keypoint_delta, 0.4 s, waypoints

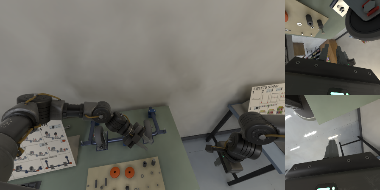R 344 649 180, 0 100 0, -2 0 100, 0. L 27 652 268, 71 65 -25, 64 -47 61, 26. Base. Camera 816, 0 73 69, 100 0 0

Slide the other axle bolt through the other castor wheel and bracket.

R500500500 L535534461481526510505486481 B500500500
